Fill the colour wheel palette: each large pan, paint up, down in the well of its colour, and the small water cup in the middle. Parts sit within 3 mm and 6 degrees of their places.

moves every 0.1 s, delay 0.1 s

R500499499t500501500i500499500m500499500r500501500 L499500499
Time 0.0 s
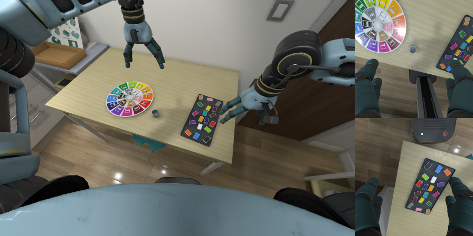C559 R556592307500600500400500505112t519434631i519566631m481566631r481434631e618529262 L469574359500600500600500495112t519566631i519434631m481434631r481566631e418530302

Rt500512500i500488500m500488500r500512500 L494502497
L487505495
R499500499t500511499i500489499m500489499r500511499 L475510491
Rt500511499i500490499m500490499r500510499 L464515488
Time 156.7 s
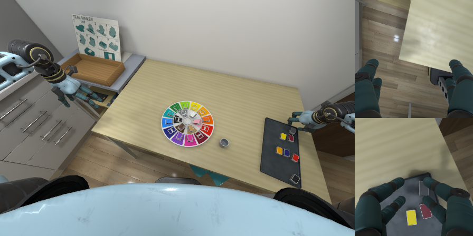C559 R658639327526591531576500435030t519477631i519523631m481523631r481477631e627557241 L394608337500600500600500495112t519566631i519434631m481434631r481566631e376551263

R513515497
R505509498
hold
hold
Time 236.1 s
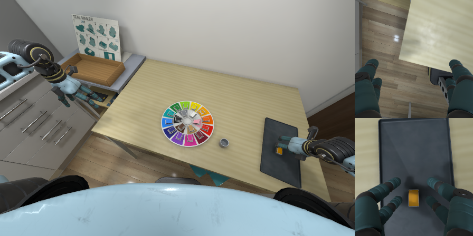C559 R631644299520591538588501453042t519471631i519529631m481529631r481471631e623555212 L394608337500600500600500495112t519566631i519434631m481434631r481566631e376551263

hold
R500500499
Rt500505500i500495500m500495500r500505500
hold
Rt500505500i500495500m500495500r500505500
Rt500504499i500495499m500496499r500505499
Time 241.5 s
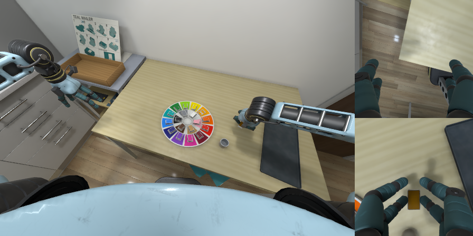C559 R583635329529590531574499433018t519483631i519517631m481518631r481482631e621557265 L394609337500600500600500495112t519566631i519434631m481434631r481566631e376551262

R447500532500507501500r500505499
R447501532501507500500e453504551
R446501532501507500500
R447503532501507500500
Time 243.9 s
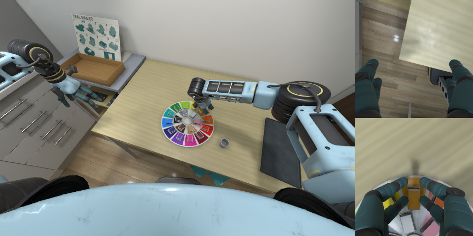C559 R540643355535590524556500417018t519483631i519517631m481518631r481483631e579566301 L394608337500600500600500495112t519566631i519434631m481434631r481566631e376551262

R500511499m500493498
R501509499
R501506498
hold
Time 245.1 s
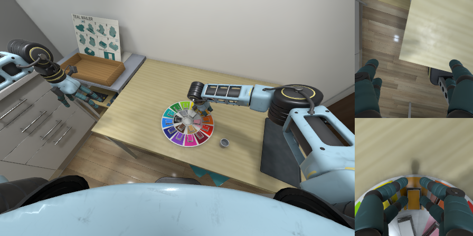C559 R540648356535591524556500417018t519483631i519517631m481517631r481482631e578568301 L394608337500600500600500495112t519566631i519434631m481434631r481566631e376551262

hold
Rm500493498
hold
hold
Rt500499500i500501500m500494498r500507498
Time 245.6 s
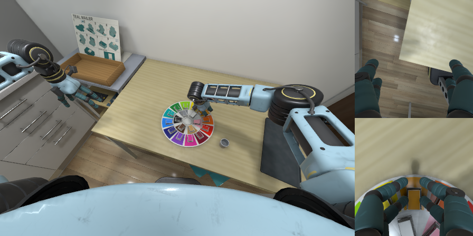C559 R540647356535591524556500417018t519483631i519517631m481517631r481483631e578568301 L394608337500600500600500495112t519566631i519434631m481434631r481566631e376551262

Rt500487500i500513500m500507499r500493499
R500501499m500510499r500491499
Rm500511499r500489499
Rm500508500r500492500
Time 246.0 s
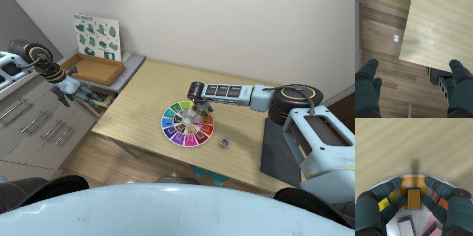C559 R540648355535591524556500417039t519472631i519527631m481524630r481477630e578568301 L394608337500600500600500495112t519566631i519434631m481434631r481566631e376551262

Rm500504501
Rm500502501r500497501
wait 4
R501495498
R501487498
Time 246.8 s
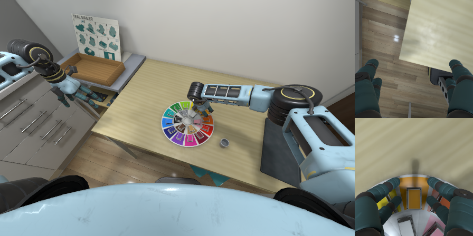C559 R540648356535590524556500417044t519470631i519530631m481530631r481470631e578569301 L394608337500600500600500495112t519566631i519434631m481434631r481566631e376551262

R502475496499501501500
R504464493498501503500
R510458482497502505500
R516458468495502508500
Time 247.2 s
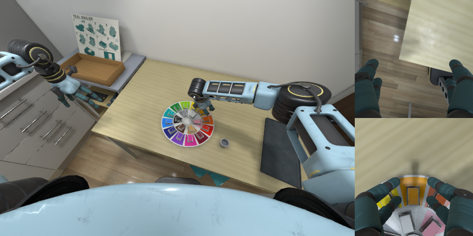C559 R540641354534591523556500417044t519470631i519530631m481530631r481470631e581565300 L394608336500600500600500495112t519566631i519434631m481434631r481566631e376551262

R523467453494503509500
R527478444493504511500
R529489439492504511500
R529495437492504511500
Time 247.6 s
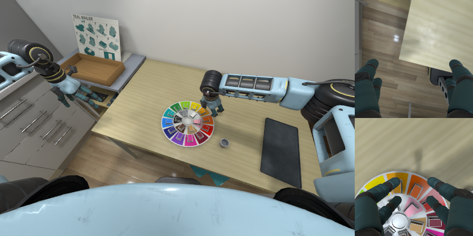C559 R546629342526595517554501416044t519470631i519530631m481530631r481470631e596559294 L394608336500600500600500495112t519566631i519434631m481434631r481566631e376551262

R529501436492504511500
R529505435492504511500
R527512440492504511500
R524519447492504511500
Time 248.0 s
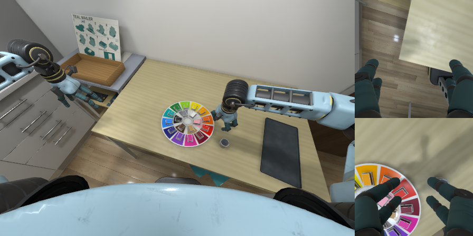C559 R555629320513599509550501413044t519470631i519530631m481530631r481470631e613559278 L394608337500600500600500495112t519566631i519434631m481434631r481566631e376551262

R517524461493503510500
R511525476495503508500
R505519488
R503511495
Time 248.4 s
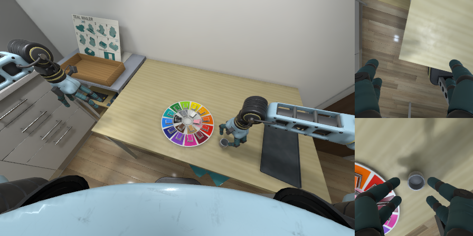C559 R561636306502600501546500411044t519470631i519530631m481530631r481470631e622561264 L394608337500600500600500495112t519566631i519434631m481434631r481566631e376551263

hold
hold
hold
R499504499
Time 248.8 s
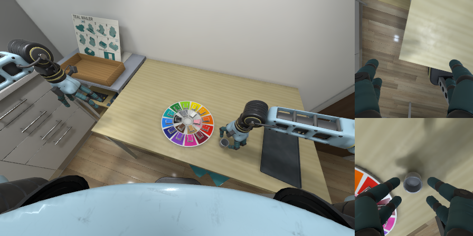C559 R562639305500600500545500411044t519470631i519530631m481530631r481470631e622562263 L394608337500600500600500495112t519566631i519434631m481434631r481566631e376551262

R497510499
R496515499e496504508
R496518499e496502509
R497517499500500501500e496504507
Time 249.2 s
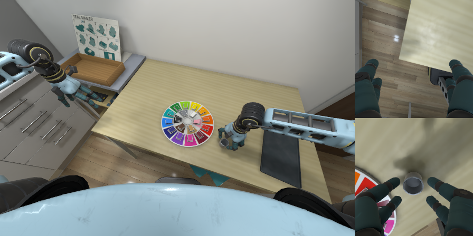C559 R561641305500600500545500411044t519470631i519530631m481530631r481470631e622563264 L394608337500600500600500495112t519566631i519434631m481434631r481566631e376551263

R499516498e497505504
R500513498
R501510499500500500500
hold
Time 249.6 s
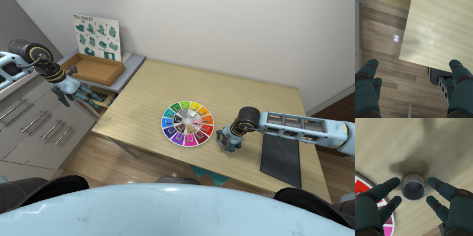C559 R560648305499600500545500411044t519470631i519530631m481530631r481470631e620564266 L394608337500600500600500495112t519566631i519434631m481434631r481566631e376551262

hold
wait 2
Rt500510500i500490500m500490500r500511500
R500500499t500508498i500489498m500489498r500511498
Rt500504500i500496500m500497500r500504500
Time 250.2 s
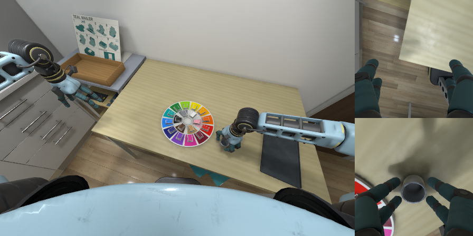C559 R561649305500600500545500411040t519472631i519528631m481528631r481472631e620565266 L394608337500600500600500495112t519566631i519434631m481434631r481566631e376551262

Rt500504500i500496500m500496500r500504500
Rt500510497i500485495m500486496r500515495
Rt500521492i500469486m500470487r500531486
Rt500524489i500464480m500464481r500536480
